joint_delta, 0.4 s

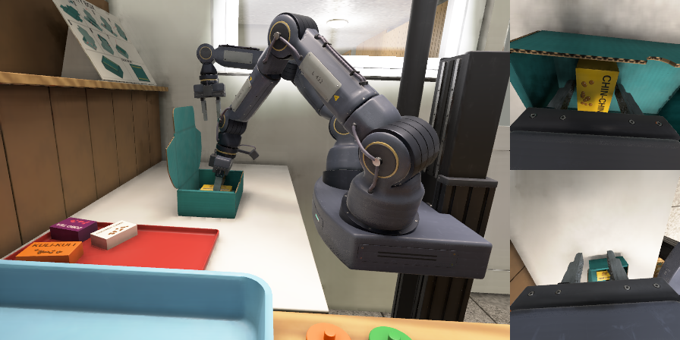R joints 27 40 44 57 -44 99 -84, 545 -333 240, -9 4 -100, -100 -3 9, 40. L joints -47 62 -12 84 -20 40 57, 475 -112 23, 21 0 -98, -4 100 0, 70. Torso joints 501. Base. Camera 287 765 323, 8 -97 -25, -100 -9 3

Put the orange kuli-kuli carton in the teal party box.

R500499500501500500500500 L481443505510507551495500
